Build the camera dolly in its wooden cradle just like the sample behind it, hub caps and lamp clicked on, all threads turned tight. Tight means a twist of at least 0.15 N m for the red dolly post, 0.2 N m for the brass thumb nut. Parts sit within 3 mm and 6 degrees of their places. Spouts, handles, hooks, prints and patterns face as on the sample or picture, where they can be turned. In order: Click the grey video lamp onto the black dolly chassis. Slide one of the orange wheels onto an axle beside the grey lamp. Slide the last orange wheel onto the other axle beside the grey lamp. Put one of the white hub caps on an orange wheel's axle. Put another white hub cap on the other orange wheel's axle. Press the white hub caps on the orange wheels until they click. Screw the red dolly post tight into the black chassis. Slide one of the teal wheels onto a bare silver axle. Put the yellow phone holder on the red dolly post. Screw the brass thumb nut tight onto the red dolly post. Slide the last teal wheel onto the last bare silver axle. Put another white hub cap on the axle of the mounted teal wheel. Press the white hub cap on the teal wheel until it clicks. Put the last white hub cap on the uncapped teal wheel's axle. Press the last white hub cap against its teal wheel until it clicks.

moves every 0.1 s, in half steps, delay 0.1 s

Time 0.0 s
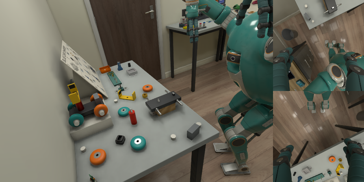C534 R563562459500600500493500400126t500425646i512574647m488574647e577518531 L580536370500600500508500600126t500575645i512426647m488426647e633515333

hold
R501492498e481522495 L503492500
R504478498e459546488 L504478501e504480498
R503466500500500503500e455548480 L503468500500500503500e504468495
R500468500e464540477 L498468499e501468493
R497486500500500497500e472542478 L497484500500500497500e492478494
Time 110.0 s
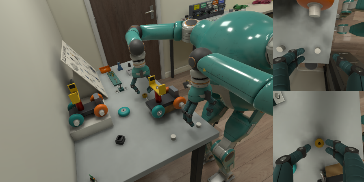C534 R491613419500600500599500514038t500471645i512526646m488527646e488555494 L544612359503600493592500540072t500545645i512456647m488456646e577559297

R500522500
R500520500
R500516500
R500512500
R500508500
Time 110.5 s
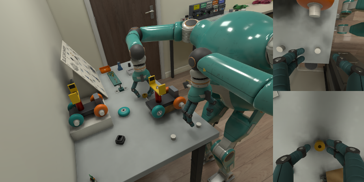C534 R491618419500600500599500515040t500471646i512528646m488528647e488558494 L544612359503600493592500540072t500545645i512456647m488456646e577559297

R500504500
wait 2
Rt500509500i500492500m500491500
Rt500504499i500498500m500497499
Rt500515495i500489497m500489497
Rt500505500i500495500m500495500
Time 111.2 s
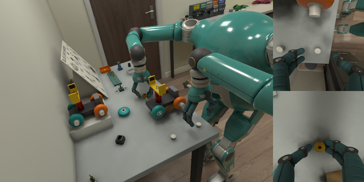C534 R491619419500600500599500515031t500476646i512524646m488524647e488558494 L544612359503600493592500540072t500545645i512456647m488456646e577559297

Rm500497501
Rt500500501m500499500
Rt500514494i500490496m500490496
Rt500526487i500482492m500481492
R500498500t500525487i500482492
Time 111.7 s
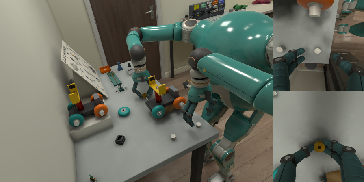C534 R491618419500600500599500515021t500481645i512519646m488519646e488558494 L544612359503600494592500540072t500545645i512456647m488456646e577559297

R500492500t500525488i500480493m500480493
R501476498500498500500t500524488i500480492
R504458495500492500500
R506438489500486500500t500523489
R508420483500480500500t500522489i500480492
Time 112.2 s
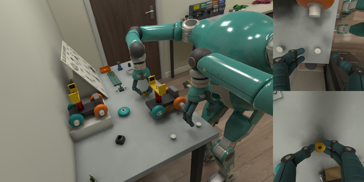C534 R491613419500600500598500518018t500484643i512519646m488519646e488556493 L544612359503600493592500540072t500545645i512456647m488456646e577559297

R510408477500476500500t500522490i500481493e500452470
R515404471501474498500t500521490m500481493
R518404466501472498500
R519406459500470500500
R523412454500470500500e509446446
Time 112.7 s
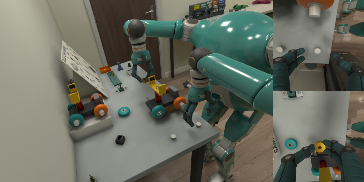C534 R495589412500600500592500540018t500483644i512519646m488519646e488545485 L544612359503600493592500540072t500545645i512456647m488456646e577559297

R526418447500472500500t500520491i500482493m500482493e517430442
R532436439500472500500e522432439 Le500498500
R534462433500472500500e521452433
R531492438500474500500i500483494
R526514447499476502500
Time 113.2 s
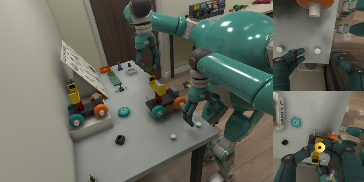C534 R503570397500600501577499564018t500483644i512519646m488519646e492529468 L544612359503600493592500540072t500545645i512456647m488456646e577559297

R519530462499482502500
R513530477500488500500
R506520489500492500500
Rt500519492m500483494
R502502501498500499500
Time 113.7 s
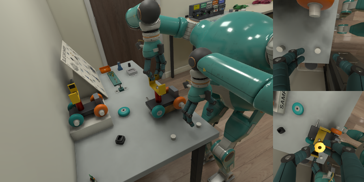C534 R508575387500600501566500575018t500483644i512519646m488519646e493532458 L544612359503600493592500540072t500545645i512456647m488456646e577559297

hold
hold
R498502499t500519491i500485494m500485494
R498506499t500518492i500486495
R500512500m500486495
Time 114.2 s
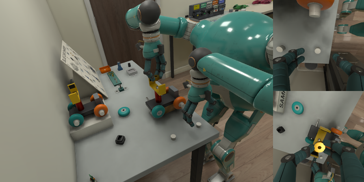C534 R508576387500600500566500575018t500483644i512518646m488518646e492532459 L544612359503600494592500540072t500545645i512456647m488456646e577559297

R500518500
R500522500
R500522500
R500520500
R500518500
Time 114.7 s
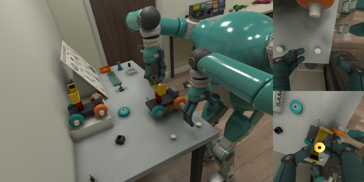C534 R508581387500600500566500575018t500483644i512518646m488518646e492535459 L544612359503600494592500540072t500545645i512456647m488456646e577559297

R500516500
R500512500
R500508500
R498506499
hold
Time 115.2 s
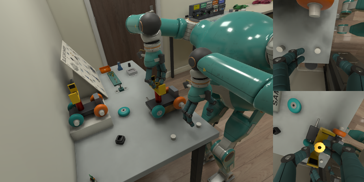C534 R508585387500600500566500575018t500483644i512518646m488518646e491537459 L544612359503600493592500540072t500545645i512456647m488456646e577559297

hold
R498500499
hold
R498500499500504500500e502494501
R498500499500522500500e503488502
R497500500499544502500
R497500500499570502500
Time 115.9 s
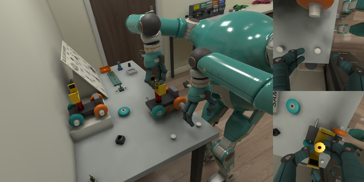C534 R508585387500600500571499570019t500483644i512518646m488519646e491536459 L544612359503600493592500540072t500545645i512456647m488456646e577559297

R497500500499592502500
R497500500500602500500e504480508
R499500502500604500500
R499500502499604502500
R499500502499602502500e508476506
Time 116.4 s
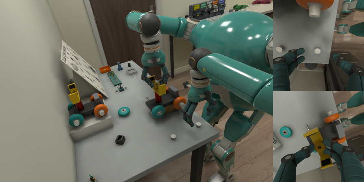C534 R508585388500600500600500495019t500483644i512518646m488519646e492533460 L544612359503600494592500540072t500545645i512456647m488456646e577559297

R499500502500602500500
R499500502500604500500
R500500500500604500500e509478502
R500500500500602500500
R500500500500602500500
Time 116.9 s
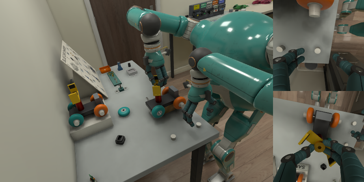C534 R508585388500600500551500414019t500483644i512518646m488518646e494527462 L544612359503600493592500540072t500545645i512456647m488456646e577559297

R500500500502602501500e511476499
R500500500502602501500
R501500498499604502500e514472501
R501500498499604502500
R500500497500602500500
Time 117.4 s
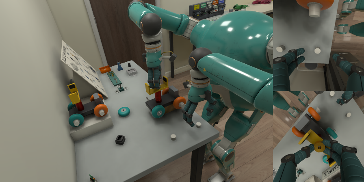C534 R509585388500600500458500409019t500482644i512518646m488518646e497521462 L544612359503600494592500540072t500545645i512456647m488456646e577559297

R500500497500602500500e514476498
R498500499500602500500
R500500497500602500500e517474498
R497500498500602500500
R497500498500602500500e521472493
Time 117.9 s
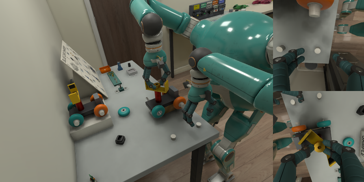C534 R509585388500600500401500483019t500482644i512518646m488518646e501514461 L544612359503600493592500540072t500545645i512456647m488456646e577559297

R497500498500602500500
R497500498499602502500
R497500498499600502500e523474493
R496498499500582500500
R496498499500558500500i500488496
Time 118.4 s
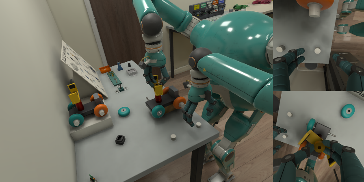C534 R509585387500600500430500571019t500482644i512518646m488518646e507507459 L544612359503600494592500540072t500545645i512456647m488456646e577559297

R496500499500530500500
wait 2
Rt500514495i500490497m500490497
Rt500505498i500497499m500497499
Rt500499500i500501500m500501500
Rt500498500i500502500m500502500
Rt500497500i500503500m500503500
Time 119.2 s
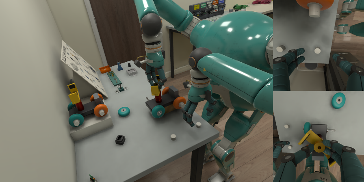C534 R509585387500600500452500588021t500481645i512519646m488519646e508506458 L544612359503600493592500540072t500545645i512456647m488456646e577559297

R500500500500500500500t500497500i500504500m500503500
Ri500503500m500503500
Rt500498500i500502500m500502500
R500500500500496500500t500498500i500502500
R500500500500476500500t500498500m500501500
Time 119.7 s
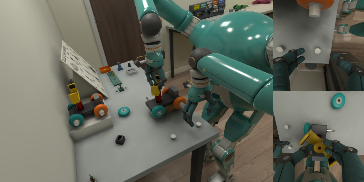C534 R509585387500600500452500588029t500477645i512523646m488523646e508506458 L544612359503600493592500540072t500545645i512456647m488456646e577559297

R502500501500452500500t500498500
R502500501500426500500e486514505
R502502501500406500500m500501500
R502500501501396498500
R500502503501394498500e478528508
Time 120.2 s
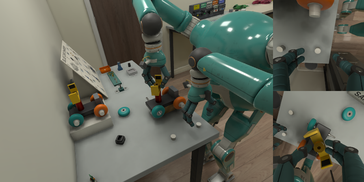C534 R509585387500600500414500551032t500475645i512524646m488524646e505509460 L544612359503600493592500540072t500545645i512456647m488456646e577559297

R500500503500394500500
R500500503500394500500e484524505
R499500502500394500500
R499502502500392500500
R499502502501394498500e488520503
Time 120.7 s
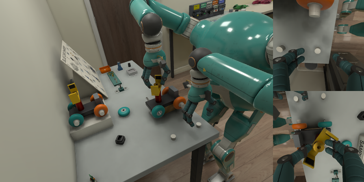C534 R509585388500600500411500454033t500475645i512524646m488525646e499517461 L544612359503600494592500540072t500545645i512456647m488456646e577559297

R499500502501394498500
R500500500500392500500
R497502500500394500500
R497500500500394500500e490520500
R498500499500394500500
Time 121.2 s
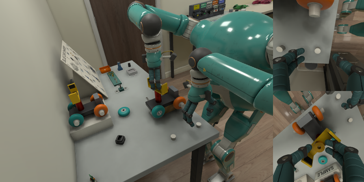C534 R508585388500600500493500400033t500475645i512524646m488525646e495524462 L544612359503600494592500540072t500545645i512456647m488456646e577559297

R498500499500394500500
R498502499501394498500e492520497
R498500499500392500500
R500500497500392500500
R500502497502394501500e495518494
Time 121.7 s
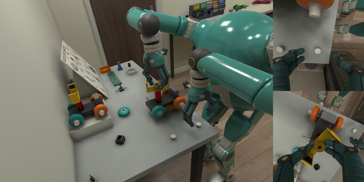C534 R508585388500600500581499441033t500475645i512524646m488525646e493530461 L544612359503600494592500540072t500545645i512456647m488456646e577559297

R500502497500394500500
R502500497500394500500
R501500498500394500500e496514495
R501500498500392500500
R502500497500392500500
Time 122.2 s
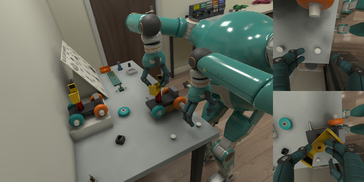C534 R508586387500600500593500538033t500475645i512524646m488525646e491535460 L544612359503600493592500540072t500545645i512456647m488456646e577559297

R501500498500394500500e496516495
R501500498500398500500
R503500500500416500500
R503500500500440500500
R500500500500468500500
